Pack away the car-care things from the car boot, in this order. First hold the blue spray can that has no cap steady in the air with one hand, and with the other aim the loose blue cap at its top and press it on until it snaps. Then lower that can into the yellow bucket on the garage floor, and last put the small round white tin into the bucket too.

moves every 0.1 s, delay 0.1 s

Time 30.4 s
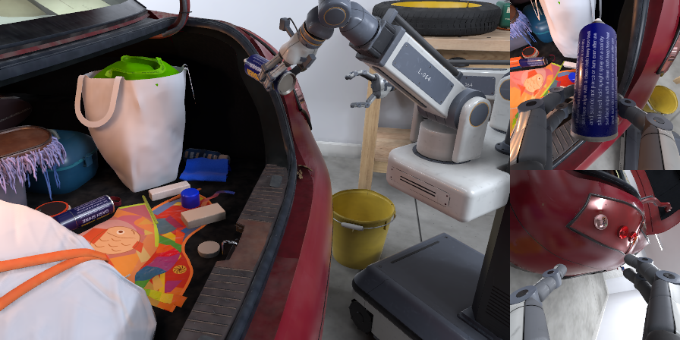C526 R587607635405509469484404522083t500449646i512550647m488550647e657598632 L514565512457573552579503562045t500532645i512468646m488472646e559535487

L523483549498509497500
L521488551498509497500
L521491552497508497500
L521495553496508496500
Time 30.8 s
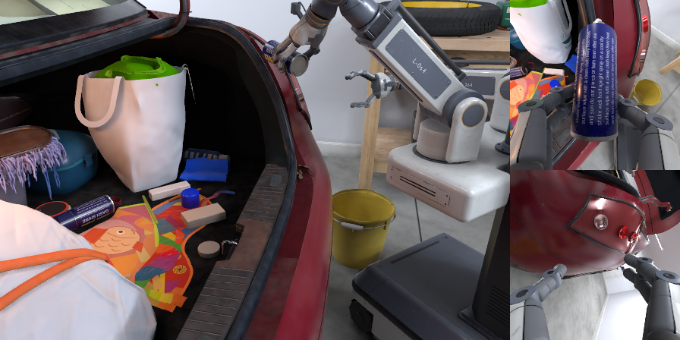C526 R587607635405509469484404522083t500449646i512550647m488550647e657598632 L523559533467577554586501551045t500532645i512468646m488472646e562529501

L521498553496508496500
L520502552496507496500
L521505551496506496500
L522509551495506496500
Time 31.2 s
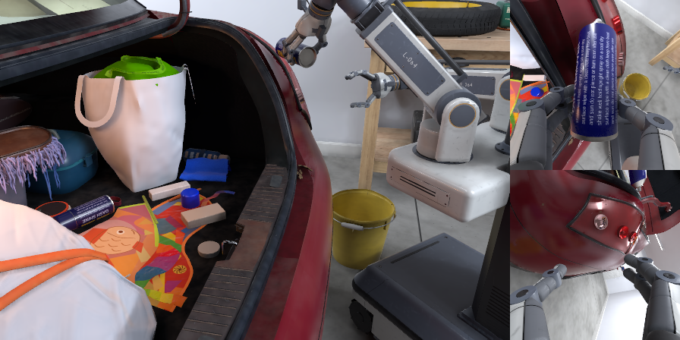C526 R587607635405509469484404522083t500449646i512550647m488550647e657597632 L531560555477582552591499542045t500532645i512468646m488472646e564527519

L523512550495506496500
L523516548495505496500
L524518546494504496500
L525521544494504496500
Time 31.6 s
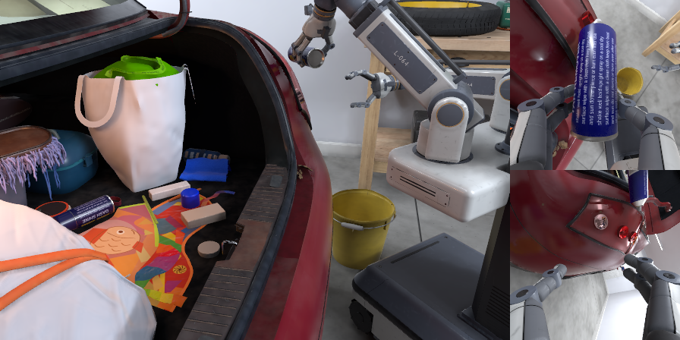C526 R587607635405509469484404522083t500449646i512550647m488550647e657597632 L541566576486588546593497535045t500532645i512468646m488472646e567529538

L526524542494504496500
L527527540495503496500
L528529538495502496500
L529530535495502497500
